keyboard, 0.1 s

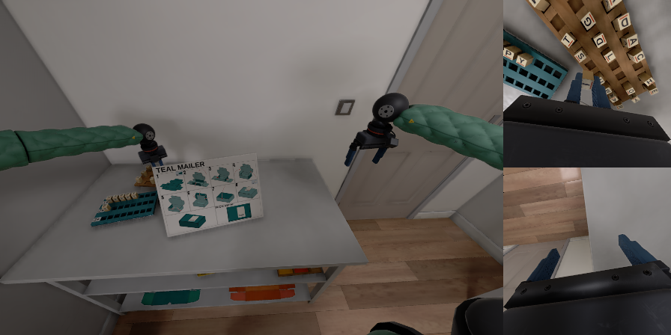R 430 395 522, 0 100 0, -99 0 -15, 110. L -478 561 671, 0 100 0, 80 0 60, 19. Base. Camera 1476, 0 63 78, 100 0 0

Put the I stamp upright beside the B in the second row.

L> a7 s7 e4 x10
